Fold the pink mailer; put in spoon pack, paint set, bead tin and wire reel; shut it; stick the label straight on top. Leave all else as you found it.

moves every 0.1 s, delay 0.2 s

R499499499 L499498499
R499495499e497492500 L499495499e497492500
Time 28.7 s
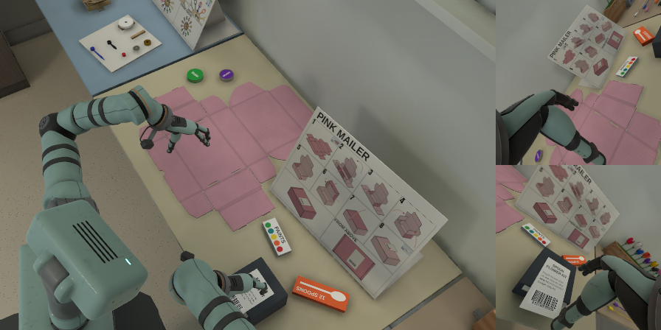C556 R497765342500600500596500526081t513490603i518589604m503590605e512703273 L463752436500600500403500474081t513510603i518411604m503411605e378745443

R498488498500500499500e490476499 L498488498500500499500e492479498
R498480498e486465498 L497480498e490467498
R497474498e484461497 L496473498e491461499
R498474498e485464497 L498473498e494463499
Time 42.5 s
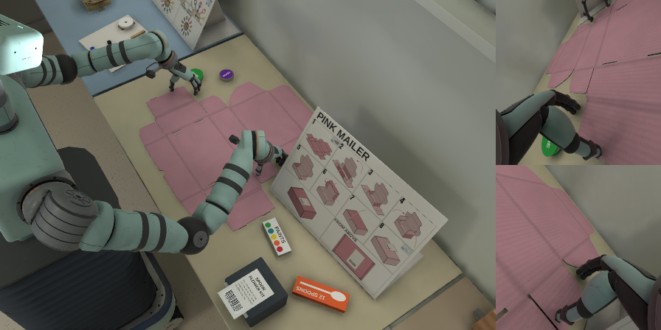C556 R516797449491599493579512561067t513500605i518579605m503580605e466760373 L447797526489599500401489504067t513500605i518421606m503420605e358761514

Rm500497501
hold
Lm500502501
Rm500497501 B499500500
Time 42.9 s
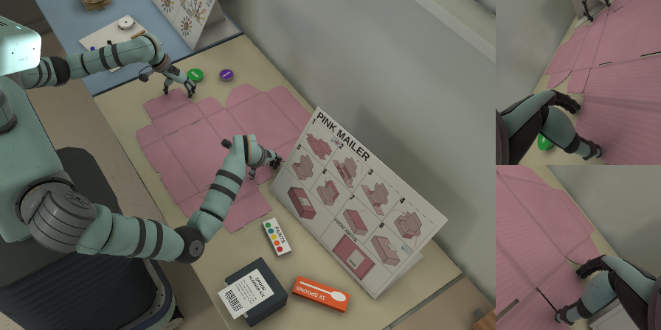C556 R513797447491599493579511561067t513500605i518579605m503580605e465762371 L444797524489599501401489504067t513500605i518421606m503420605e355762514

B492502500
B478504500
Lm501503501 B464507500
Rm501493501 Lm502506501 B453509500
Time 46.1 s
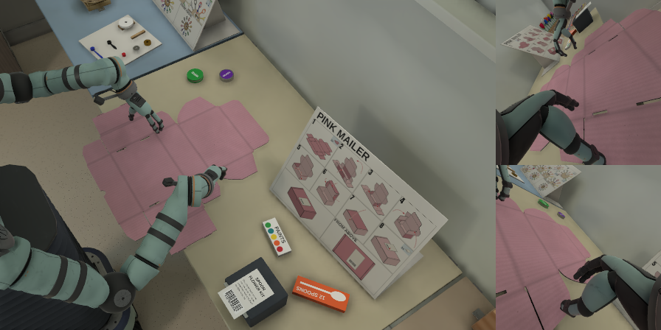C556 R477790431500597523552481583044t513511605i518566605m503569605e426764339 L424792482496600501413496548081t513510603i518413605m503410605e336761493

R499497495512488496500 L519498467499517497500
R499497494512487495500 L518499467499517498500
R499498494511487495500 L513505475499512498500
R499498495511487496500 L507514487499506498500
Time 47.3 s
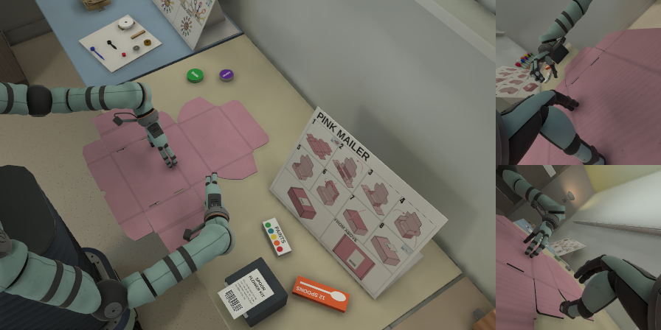C556 R476788424490573568495432573044t513511604i518567605m503568605e424765342 L436798461503600498435503576081t512512603i518413605m503411604e350760482

R499512501502498499500 Li500498499m501499502
R498510502500499500500 Lt501497501i500497499
R498506505 Li500498499m501498502
R497502506
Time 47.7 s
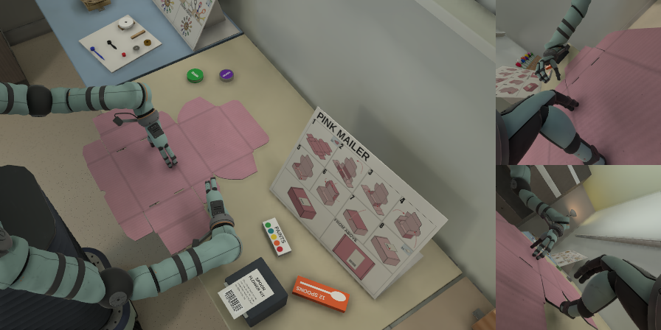C556 R476793424487568572488426566044t513511604i518567605m503568605e425765346 L437798461503600498435504576081t512512603i518413605m503411604e350760482

R496501507
R496501508 Lt501497500
R497501506t500498501 Lt501496500
Lt502496501m502498502
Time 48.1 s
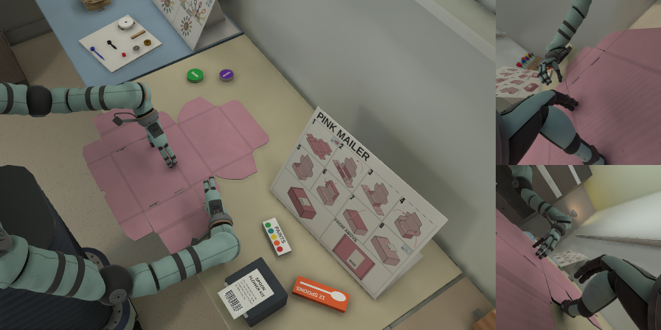C556 R475794426487568572488427567043t512512604i518567605m503568605e425765347 L437798461503600498435504576081t512512603i518411604m503411605e350760482

Lt502494502m502497502
Rt502500501 Lt503493502
Lt503492502
R499503505t503500500
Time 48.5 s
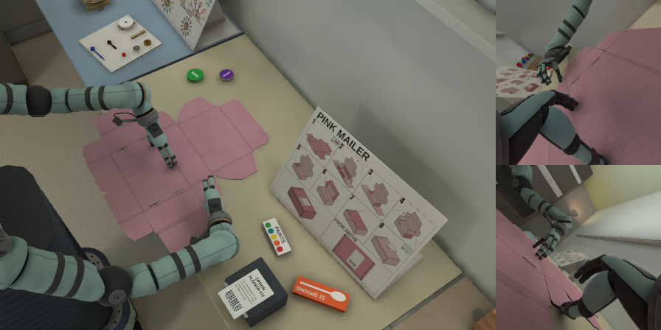C556 R474793426487569572487427567045t511510605i518567605m503568605e424765347 L436798461504600498435504575081t512512602i518411604m503411606e350761482

Lt503494501
R498503506 Lm502498500
R498501506t504501500 L499513500t503495500
R498500506499500500500 Lt502496500
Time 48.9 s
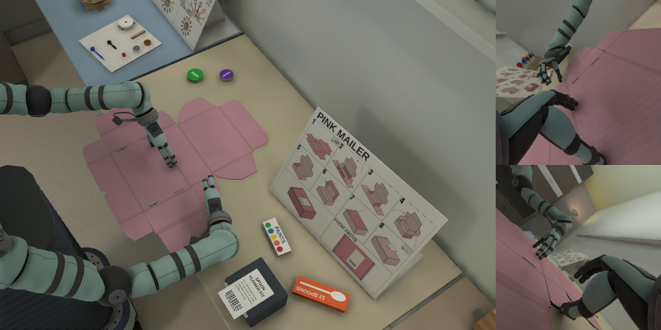C556 R474793426487569571487427568046t511509604i518567605m503568605e424765347 L436798462503600498435504575081t513510603i518411604m503410606e350760482

R498497506498500500500t505504501
R498495506497500500500 Lm501499501
R498491506495500500500t505507501 Lt502495501
R497488507493500499500t506510500 Lt501495501
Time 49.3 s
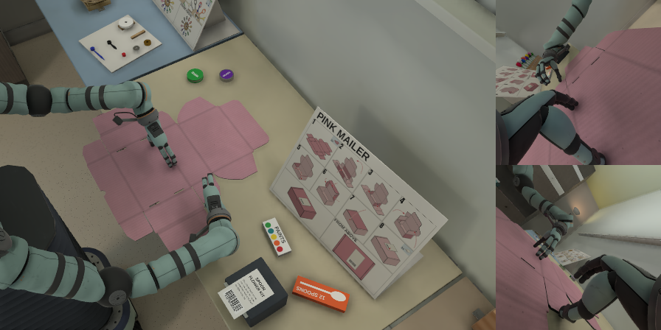C556 R474792428487572568486430570051t511504605i518567605m503568605e425765346 L436798462503600498435503576081t514511602i518411604m504410605e350760482

R496486508491500499500t506512500
R495485510490500499500t506514500
R495486512489501499500t507515499 Lm500500501
R494487513489501499500t507515499
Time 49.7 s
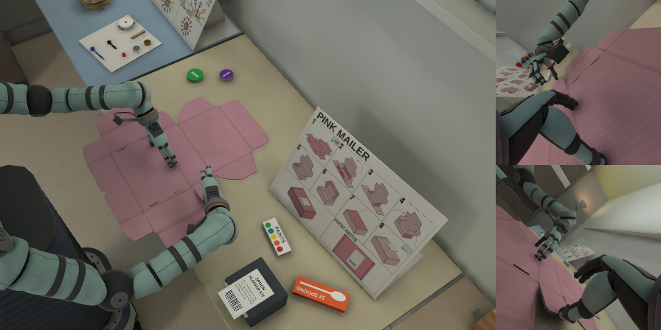C556 R473787430489581558484441579050t511505605i518567605m503568605e427763343 L436798462503600498435503576081t513511602i518411604m504410605e350760482

R493488515490500499500t507516499
R492490516490500498500t507515499
R496496507496500500500 Lm500500501
R505505489508498503500t506512499 Lt501494501
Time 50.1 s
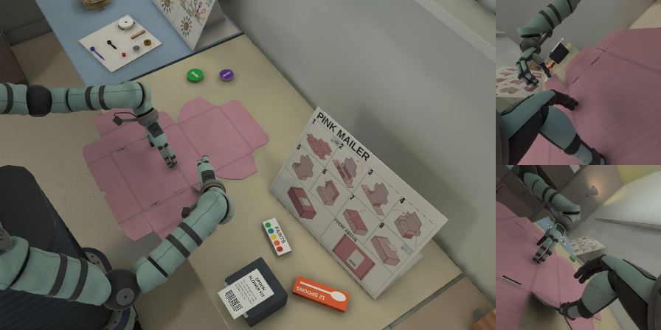C556 R471781434493590543483456588044t513511604i518567605m503568605e432758343 L436798462503600498435503576081t513511602i518411604m504410605e350760482

R511514478515497504500t505507499
R511520477517498504500t503502500
R508522482515498503500t497494501
R505521490510499502500t495491501
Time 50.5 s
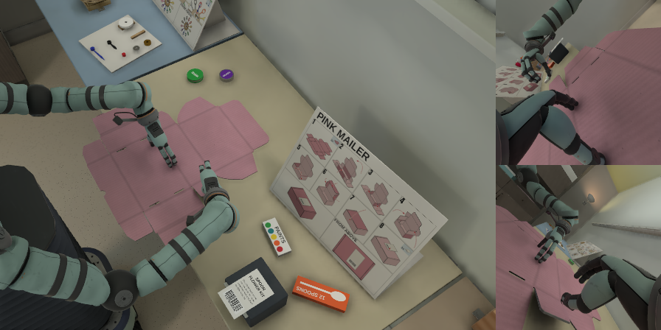C556 R474786427487581557482441579033t518522603i518567605m503568605e429761342 L436798462503600498435503576081t513511602i518411604m504409605e350760482

R502518497505500502500t495491501
R499512503502500501500t497494500
R497506507 Lm500501501
R495502509 Lm500502502
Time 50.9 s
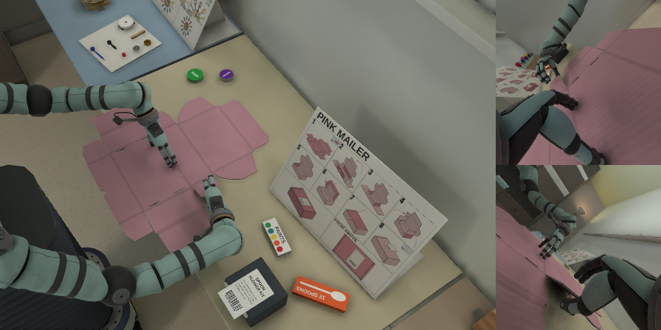C556 R475793425484574565483433572042t513513605i518567605m503568605e427763346 L436798462503600498435503576081t513511602i518411604m504409605e350760482

R496500507 Lt500495501
R498500503
Rt500499500
hold
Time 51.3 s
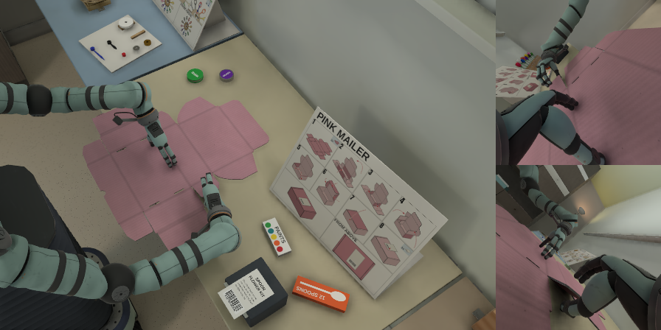C556 R473794428484574565483433572043t513512604i518567605m503568605e426764347 L436798462503600498435503576081t513511602i518411604m504409605e350760482

hold
Rt500498500 Lm500502502
R501500501
R502501501
R502501501
R501501501t499498500
Lm500503501
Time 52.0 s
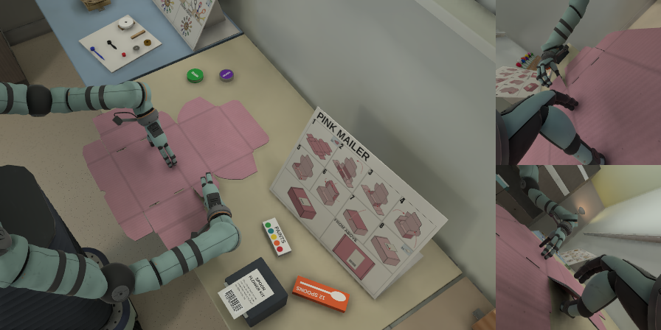C556 R473794428484574565483433572043t514512604i518567605m503568605e426763348 L436798462503600498435503576081t513511602i518411604m503410605e350760482

Rt498497500
Rt498497501
R497495505500498500500 Lm500503502
R493489511500496500500
R491483513500495500500t499500500
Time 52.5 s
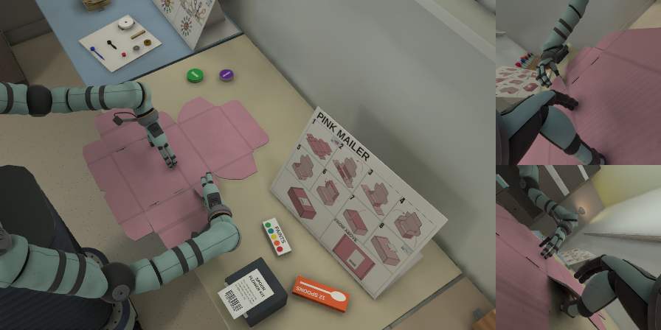C556 R473793429483574565482433572045t512510605i518567605m503568605e427763348 L436798462503600498435503576081t513511602i518411604m503410605e350760482

R491479513500495500500t501502499
R491480515500495500500
R490483517500495500500t501502499
R488488520499495500500t501503500
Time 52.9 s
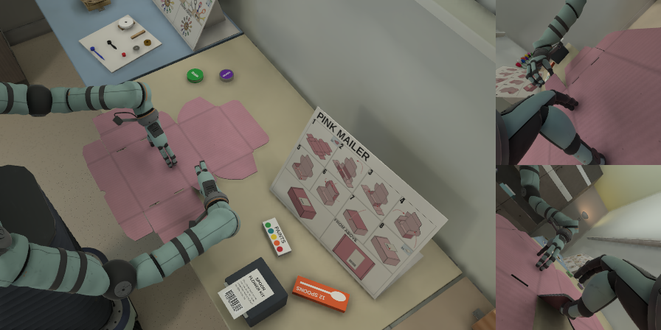C556 R468785435479575563476433571046t512509604i518567605m503568605e428762350 L436798462503600498435503576081t513511602i518411604m503410605e350760482

R486493522498494500500
R486499523497494499500t501504500
R486505523496495498500 Lt500494501
R486510521495495498500 Lm500504502
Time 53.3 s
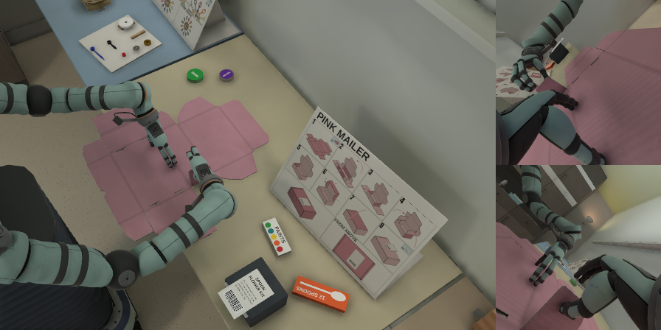C556 R462782444474577559469436570045t513510604i518567605m503568605e429760356 L436798462503600498435503576081t513511602i518411604m503410605e350760482

R488514519494495497500
R490519517494495497500
R491521514495495497500
R495515508496496498500
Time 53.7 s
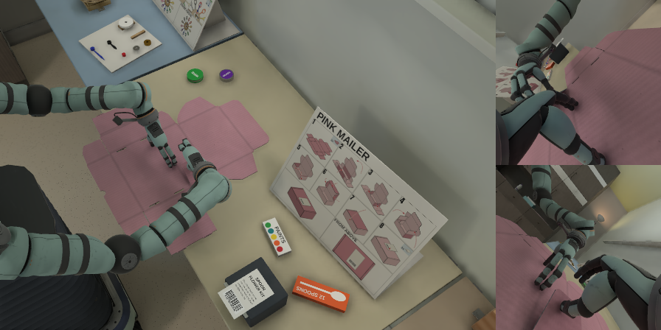C556 R456789453473582550461443573043t513512604i518567605m503568605e429757365 L436798462503600498435503576081t513511602i518411604m503410605e350760482

R499504502
R503485497500501500500t500499501 Lt499495501
R505465493502502501500t500498501e508500479
R502462487503504502500
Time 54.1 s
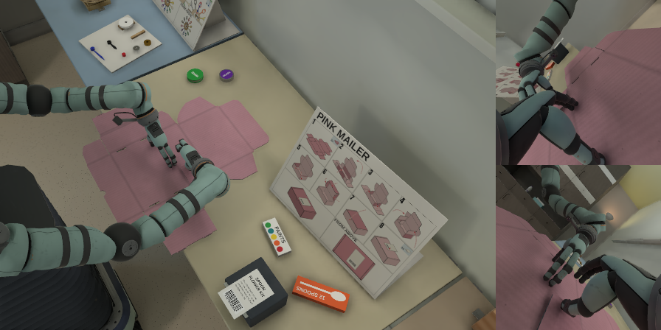C556 R455789454474585547458447573042t513513604i518567605m503568605e429756368 L436798462503600498435503576081t513511602i518411604m503410605e350760482

R496469483503507502500t500499500
R482485480504510502500
R467500479504512502500
R459508478503514501500 Lm500504503
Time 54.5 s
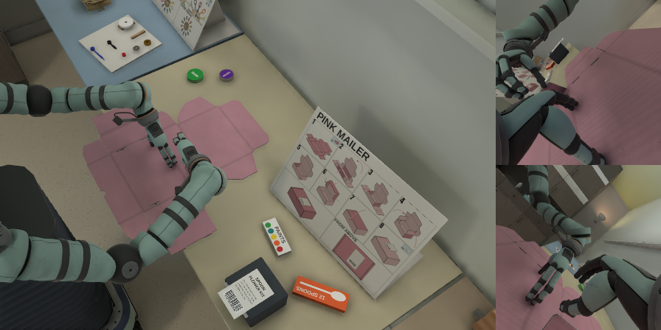C556 R452777447477582553467443575043t513512605i518567605m503568605e428761352 L436798462503600498435503576081t513511602i518411604m503410605e350760482

R456510478503515501500
R456510478504514501500
R457510478504514501500e446525467
R457510478503514501500e439522472
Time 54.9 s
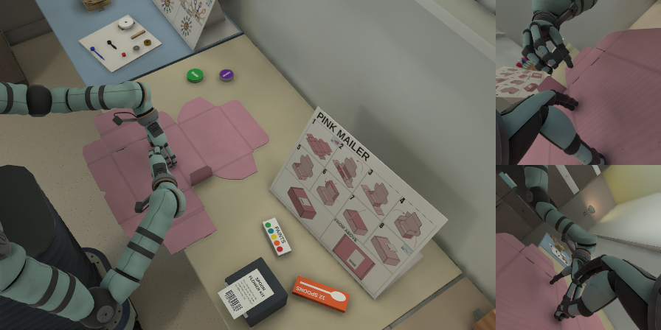C556 R433781438490579560484439578044t513511605i518567605m503568605e410774332 L436798462503600498435504576081t513511602i518411604m503410606e350760482

R457510479503514501500e432517476
R458510479503514501500e425511480 Lm500504501
R458510479502514501500e421504483 Lt500495501
R462514482502513501500e427496486
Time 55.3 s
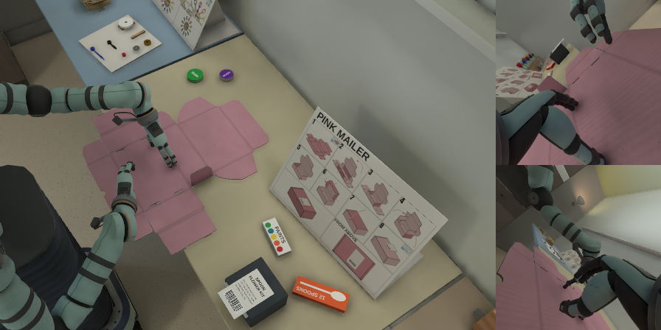C556 R414785428503576565502435576044t513511605i518567605m503568605e380782321 L436798462503600498435504576081t512511602i518411604m503410606e350760482

R469521486502510500500e441490488
R478530494501506500500e468491489
R486538501500504501500
R494528502
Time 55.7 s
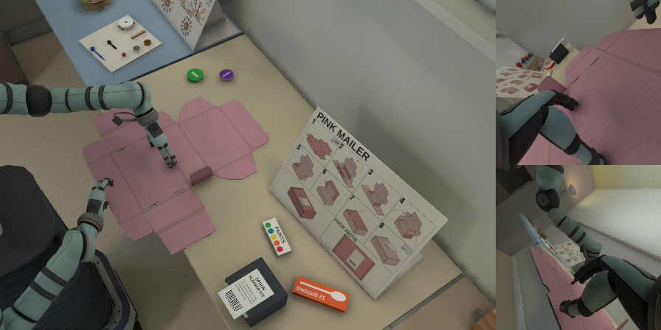C556 R400794422514574566514433573044t513511605i518567605m503568605e355779315 L436798462503600498435503576081t512511602i518411604m503410605e350760482

R499511500 Lt501495501m501505502
R501502500
Lm501505501
Lt501495501
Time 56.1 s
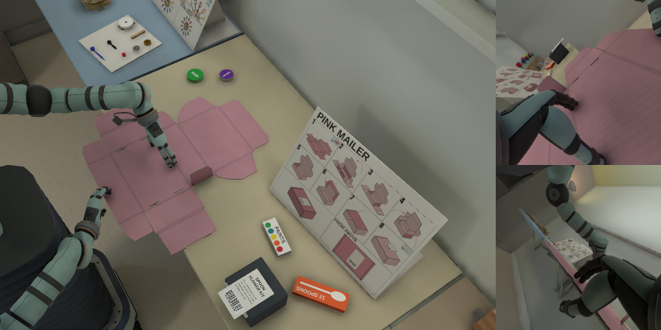C556 R398802422514574565516433573044t513511605i518567605m503568605e356779313 L436798462503600498435503576081t512511602i518411604m503410605e350760482

hold
R502499501
R502498502 Lm501505502
hold
hold
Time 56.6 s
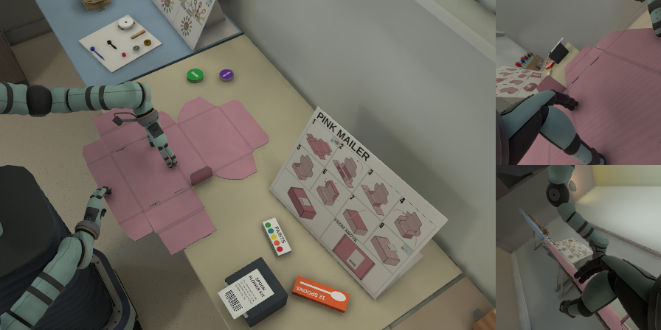C556 R399802422514574565516433573044t513511605i518567605m503568605e356779314 L436798462503600498435503576081t513511602i518411604m503410604e350760482

Lt501495501
Lm502506503
R506498506
R513496514
R514490515500500500500
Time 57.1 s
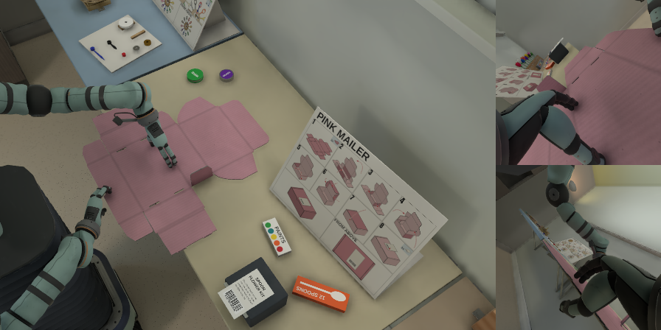C556 R400801424514574565516433573044t513511605i518567605m503568605e356780315 L436798462503600498435503576081t513511602i518411604m503410605e350760482

R510482510e505504512
R507477506e507503506
R507473504500499500500t498502500e509503504 Lm501506502
R510473505500497500500e515504506
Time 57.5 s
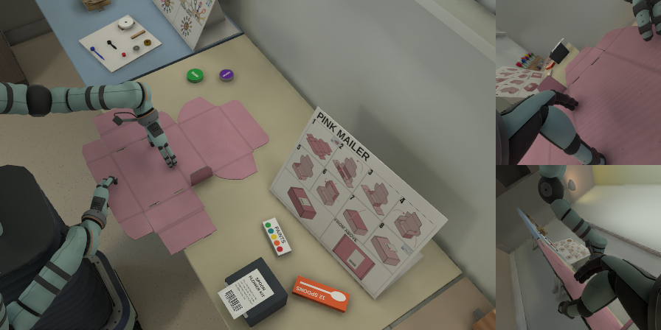C556 R403795428514574565516433573047t515508605i518567605m503568605e359782321 L436798462503600498435504576081t513511602i518411604m504410605e350760482

R513474508500496500500t496505500
R516478511500494500500t495506499
R520482513500491500500t494507499 Lt502495501
R523486514500490500500t495507499
